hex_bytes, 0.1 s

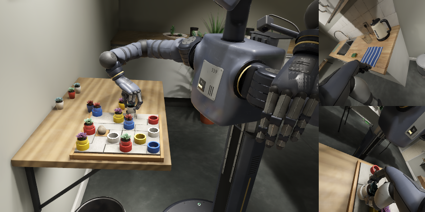R -94 473 976, 0 100 -2, 94 -1 -34, 29, tips 15 22 124, 24 66 125, 6 67 126, -10 42 58, -21 41 53. L 231 220 403, 0 100 0, 63 0 78, 96, tips 15 12 123, 21 -106 124, 4 -106 125, -13 -107 122, -28 -104 102. Camera 1410, 3 43 90, 100 -6 0

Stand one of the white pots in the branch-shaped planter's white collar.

7FE80382F800800800D8A800800800800800800800800800800800800800800800800800800800800800000800800800800800800800800800800800800800800800
